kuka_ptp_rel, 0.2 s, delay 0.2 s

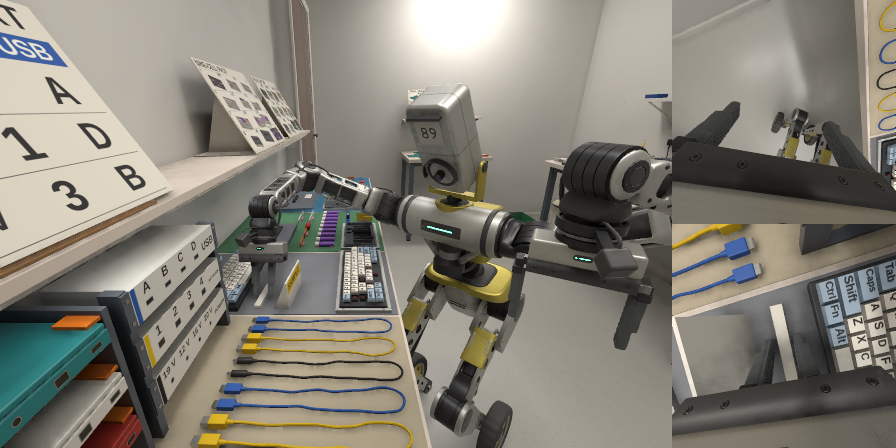R joints 125 45 -123 87 -64 66 -7, 540 -235 820, 25 21 -94, 64 -77 0, 26. L joints 150 55 -126 90 -58 106 -140, 400 340 954, 0 0 -100, 19 -98 0, 110. Torso joints 164. Base. Camera 865 384 1239, -64 -68 -35, -72 69 -4

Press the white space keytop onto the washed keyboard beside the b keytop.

R: PTP_REL {A1 0.46, A2 -0.12, A3 0.35, A4 -0.37, A5 0.33, A6 0.81, A7 -0.09}
R: GRIP(13.8)
